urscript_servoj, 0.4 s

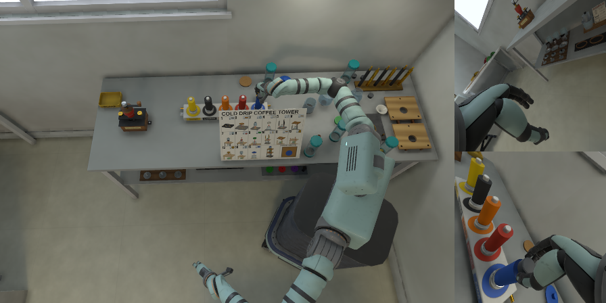R joints 55 66 -35 100 77 -107 105, 580 -360 166, 0 0 -100, 83 -56 0, 28, tips 13 20 104, 18 60 105, 3 61 105. L joints 9 89 -32 98 81 -23 18, 434 492 -3, -1 0 -100, -99 13 1, 51, tips 13 -8 105, 18 -71 106, 4 -71 105. Torso joints 207. Base. Camera 317 466 1419, 19 -35 -92, -88 -47 -1
servoj([0.9543, 1.1590, -0.6173, 1.7530, 1.3502, -1.8675, 1.8275]) # right
rq_move(167) # right
set_thumb([0.013, 0.020, 0.104]) # right
set_index([0.018, 0.060, 0.105]) # right
set_middle([0.003, 0.061, 0.105]) # right
servoj([0.1515, 1.5537, -0.5654, 1.7027, 1.4139, -0.4098, 0.3072]) # left
rq_move(94) # left
set_thumb([0.013, -0.008, 0.105]) # left
set_index([0.018, -0.071, 0.106]) # left
set_middle([0.004, -0.071, 0.105]) # left
set_torso([0.207])
set_base([0.000, 0.000, 0.0000])

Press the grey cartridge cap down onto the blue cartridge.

servoj([0.9836, 1.1744, -0.6061, 1.7480, 1.3944, -1.8974, 1.8229]) # right
rq_move(189) # right
set_thumb([0.013, 0.024, 0.104]) # right
set_index([0.018, 0.056, 0.105]) # right
set_middle([0.003, 0.058, 0.106]) # right
set_index([0.018, -0.072, 0.106]) # left
